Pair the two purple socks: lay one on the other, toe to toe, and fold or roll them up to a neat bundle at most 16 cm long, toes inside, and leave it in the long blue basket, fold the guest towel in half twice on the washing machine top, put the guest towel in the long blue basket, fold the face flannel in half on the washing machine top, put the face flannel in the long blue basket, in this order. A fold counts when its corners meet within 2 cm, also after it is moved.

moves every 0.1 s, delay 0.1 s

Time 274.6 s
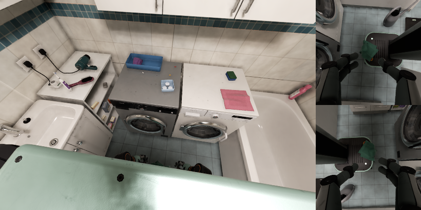C557 R536723259458590506514499599046t500468645i512531646m488531647e553618196 L479723267543590495487500401046t500532645i512469647m488469647e445618211 E509557

hold
hold
R503489507500500502500 L504498507495494502500t500502500i500498500m500498500
R506479513500500503500 L508496513489488504500t500510500i500490500m500490500
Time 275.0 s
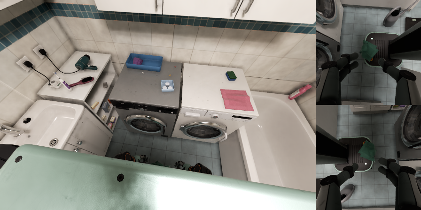C557 R536722259457590506514499599046t500468645i512531646m488531647e553618196 L479723267543590494488500401046t500532645i512469647m488469647e445618211 E509557

R507475516500500503500 L509495516487486505500t500515500i500485500m500485500
R507476516501500504500 L509495516487487505500
R507475517501500504500 L509495517487486505500
R507475516500500504500 L509496516487486505500
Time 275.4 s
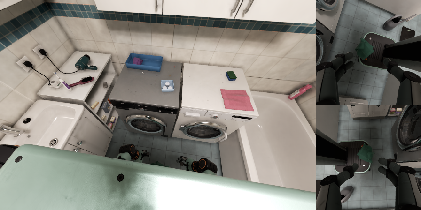C557 R539712266453588507514499599046t500468645i512531646m488531647e557618195 L483721274538591486509481402072t500545645i512456647m488456647e449620218 E509557

R506475516500500504500 L508496515488486505500m500499500
R506475516501500504500 L509495515488486505500
R507475516501500504500 L509495516487487505500
R507475517500500504500 L509495516487486505500
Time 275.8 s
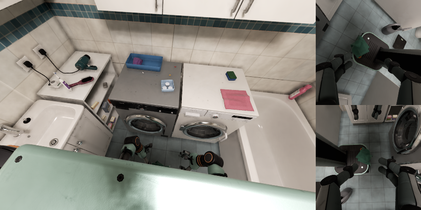C557 R542701273448585508514499599046t500468645i512531646m488531647e561619197 L487719281536590476531465412075t500547645i512454647m488454647e453623227 E509557

R506475516500500504500 L508496516487486505500
R506475516501500504500 L508496516487486505500
R506475516501500504500 L508495516488486505500
R506475515500500504500 L508495515488486504500
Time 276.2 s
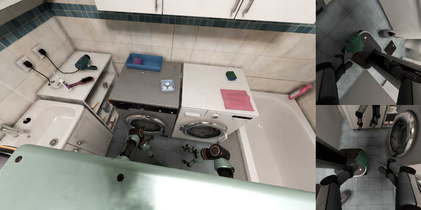C557 R544691280443582508514500599046t500468645i512531646m488531647e567620199 L490717287535587466551452428075t500547645i512454647m488454647e455624240 E509557

R507474516500500504500 L508496515488486504500
R507475515501500504500 L508496515488487505500
R506475516501500504500 L508495516487487505500
R506475515500500504500 L509495516487486505500
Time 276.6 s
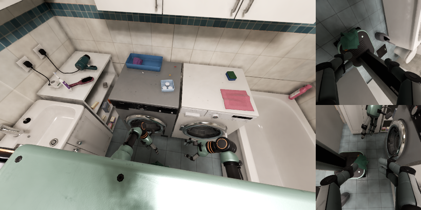C557 R547680287439578509514500599046t500468645i512531646m488531647e574621203 L494716294537583458567445450075t500547645i512454647m488454647e457624252 E509557

R506475516501500503500 L508496515488486505500
R506475515501500503500 L508495515488486504500
R506475515500500504500 L507495515488486504500
R506476514500499504500 L507496514488487505500
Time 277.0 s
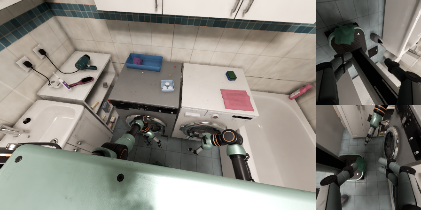C557 R550669294435575509514500599046t500468645i512531646m488531647e581621208 L497714300541577451578443476075t500547645i512454647m488454647e457620267 E509557

R504486508 L504497508493492503500
R501494502 L501498503
hold
hold
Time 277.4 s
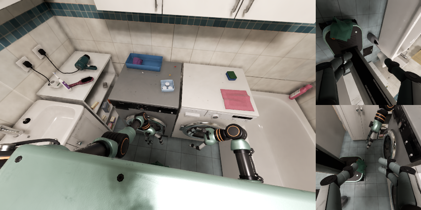C557 R551664297433573508513501599046t500468645i512531646m488531647e585620212 L499713303543574448582444489075t500547645i512454647m488454647e458616276 E509557

L499499498500500500500
hold
R500501501 L500500500
R499504500e500504500 L500503500e500503501
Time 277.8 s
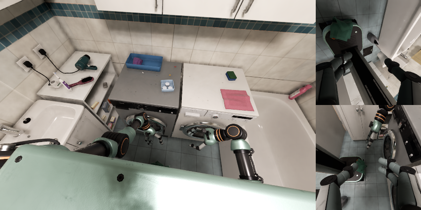C557 R551664297433573508513501599046t500468645i512531646m488531647e585620213 L499713303543574448582444489075t500547645i512454647m488454647e458616277 E509557

R499507499e500509499 L499507500e500509500
R499511499e501513499 L499511499e500513500
R500515499e501516500 L499515499e500517500
R499520499e500520500 L500520499e500519502
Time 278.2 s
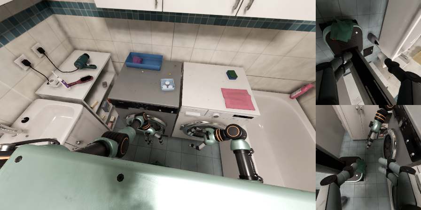C557 R551665297433573509513500599046t500468645i512531646m488531647e585620213 L499713303543574448582444489075t500547645i512454647m488454647e458615277 E509557

R499523499e499521500 L500523500e501518507
R499525500e499522500 L500526500e501515512
R500523500e500521500 L499524500e501517508
R500522499e500521500 L499522499e500519504
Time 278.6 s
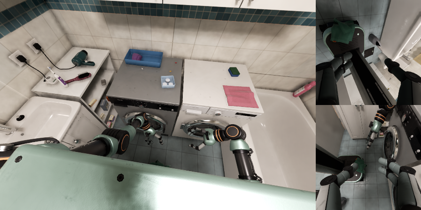C557 R551666297433573509513501599046t500468645i512531646m488531647e584619213 L499715303543574448582444489075t500547645i512454647m488454647e458614280 E509557

R500522498e500521500 L500521499e500520502
R499519499e500521500 L500519499e500522498
R499519499e500521500 L500519499e500522498
R499520500e500521500 L499520499e500520502
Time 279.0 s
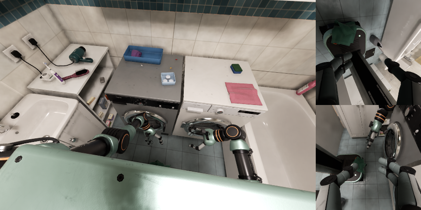C557 R551666297433573509513500599046t500468645i512531646m488531647e584619213 L499715303543574448582444489075t500547645i512454647m488454647e458613281 E509557

R500520499e500521500 L500520500e500520501
R500521499e501521500 L499521499e500521501
R499520499e501521500 L500520499e500521500
R499520499e500521500 L500520499e500520502
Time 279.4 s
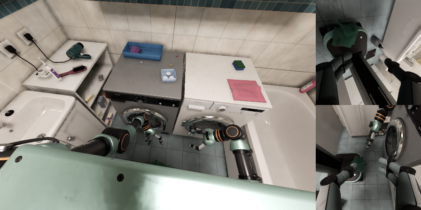C557 R551666297433573509513501599046t500468645i512531646m488531647e584619213 L499715303543574448582444489075t500547645i512454647m488454647e458613281 E509557

R499519499e500521500 L500519499e500521500
R500520500e501521500 L499519499e500523498
R500520500e501521500 L499520499e500521500
R500519499e501521500 L499520499e500521500
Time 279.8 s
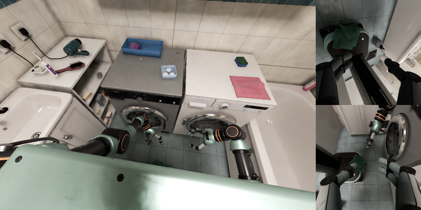C557 R551666297433573509513500599046t500468645i512531646m488531647e584619213 L499714303543574448582444489075t500547645i512454647m488454647e458613280 E509557

R499520499e500521500 L500520500e500520501
R499520499e500521500 L500520500e500519502
R499520500e500521500 L500520500e500520501
R500520500e501521500 L499519499e500522498
